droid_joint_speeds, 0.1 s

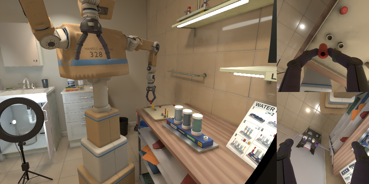R joints 134 27 -95 119 -83 41 93, 293 -186 1301, 0 0 -100, 0 100 0, 126, tips 0 -74 146, 0 74 147. L joints 37 94 -130 106 4 -13 -84, -2 544 884, 0 0 -100, 99 17 0, 14, tips 0 16 145, 0 -14 146. Torso joints 687. Base. Camera 894 -524 1286, -69 69 -22, 71 70 -2

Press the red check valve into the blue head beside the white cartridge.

[0.00, 0.00, 0.00, 0.00, 0.00, 0.00, 0.00, 0.00, 0.000, 0.000, 0.000, 0.000, 0.000, 0.000, 0.00, 0.00, 0.00, 0.00, 0.00, 0.00, 0.00, 1.00, 0.000, 0.000, 0.000, 0.000, 0.000, 0.000, 0.000, 0.000, 0.000, 0.00]
